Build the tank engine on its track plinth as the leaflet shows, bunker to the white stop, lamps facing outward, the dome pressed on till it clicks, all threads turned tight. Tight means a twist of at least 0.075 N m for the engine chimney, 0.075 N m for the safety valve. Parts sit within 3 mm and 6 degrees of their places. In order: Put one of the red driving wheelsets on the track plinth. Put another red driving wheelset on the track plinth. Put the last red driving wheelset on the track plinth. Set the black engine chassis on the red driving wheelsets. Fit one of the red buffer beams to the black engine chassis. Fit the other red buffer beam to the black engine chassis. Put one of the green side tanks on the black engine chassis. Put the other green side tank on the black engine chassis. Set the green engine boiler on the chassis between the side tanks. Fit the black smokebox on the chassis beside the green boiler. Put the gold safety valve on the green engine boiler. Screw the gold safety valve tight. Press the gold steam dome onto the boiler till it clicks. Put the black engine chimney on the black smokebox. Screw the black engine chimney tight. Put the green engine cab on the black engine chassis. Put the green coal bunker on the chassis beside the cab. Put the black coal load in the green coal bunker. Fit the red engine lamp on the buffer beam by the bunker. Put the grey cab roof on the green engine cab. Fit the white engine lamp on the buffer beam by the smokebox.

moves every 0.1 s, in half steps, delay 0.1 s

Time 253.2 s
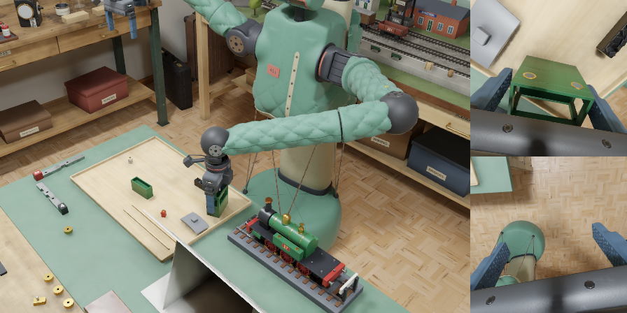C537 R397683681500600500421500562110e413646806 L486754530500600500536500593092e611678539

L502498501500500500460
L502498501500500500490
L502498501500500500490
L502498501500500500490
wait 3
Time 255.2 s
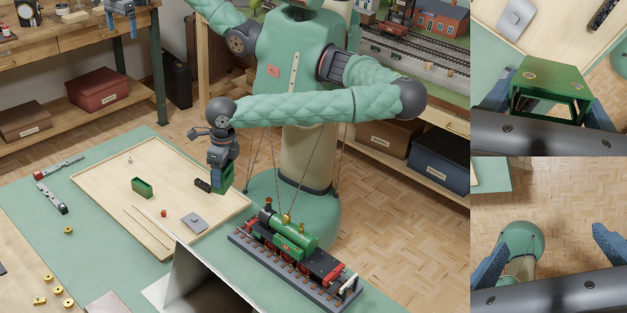C537 R398683681500600500421500562110e413646806 L491725525500600500540500592074e616669542

L573426426500512500500e540496505
L578440421500512500500e538502504
L581452418500514500500e536506503
L587460415500516500500e536510503
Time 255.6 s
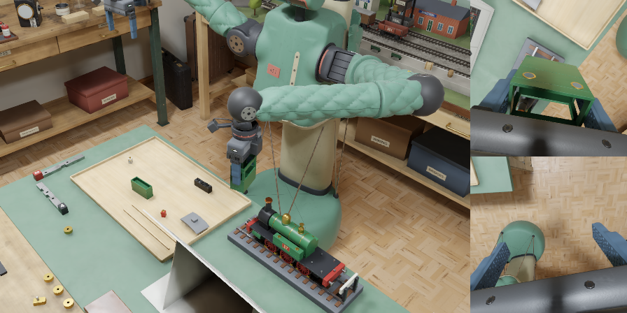C537 R398683681500600500421500562110e413646806 L507710508500600500549500587074e627667544

L587470415500516500500e532512502
L588478413498514499500e526512501
L588486413498514499500e522516499
L588496413500516500500e519520498
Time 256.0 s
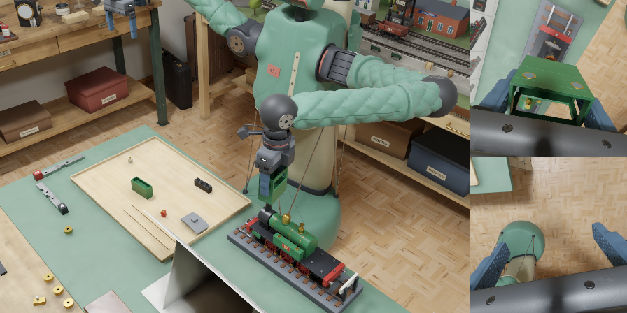C537 R398683681500600500421500562110e413646806 L525705489500600500558500581074e637669545

L586508414500516500500e515522496
L585520416498514499500e511526494
L580538422498512499500e510530493
L571558431498512499500e508532493
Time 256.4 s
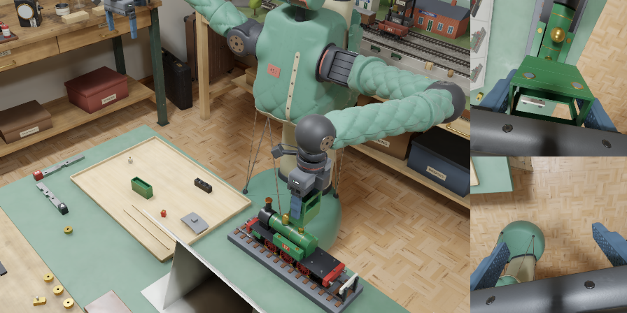C537 R398683681500600500421500562110e413646806 L541707472500600501566500575074e643673545

L545570455500508500500e503534493
L523576478500504500500e500534491
L507564494e495530491
L502544501e494518495
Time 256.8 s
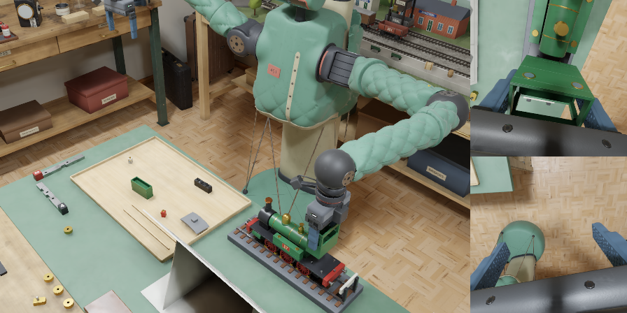C537 R398683681500600500421500562110e413646806 L552724461500600501571499570074e647680544

L501518503
hold
hold
hold
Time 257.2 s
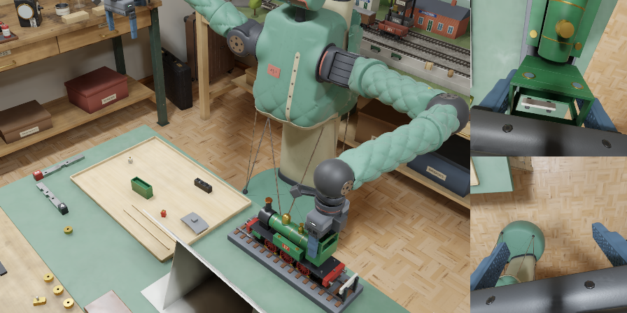C537 R398683681500600500421500562110e413646806 L552729461500600501571499570074e648682544

hold
hold
L498496504
L498494505
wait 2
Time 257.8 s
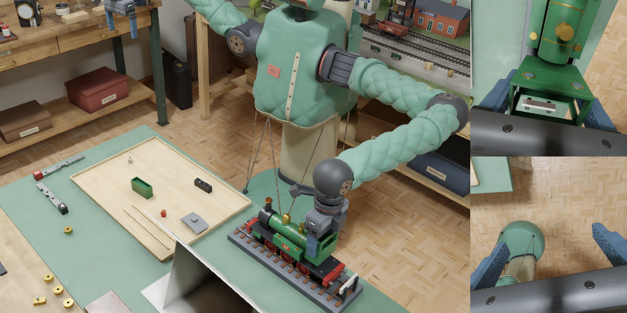C537 R398683681500600500421500562110e413646806 L552729461500600501571499570074e648682544

hold
L501498503
L498502504
L496506505
L495506506
L497506507499500502500
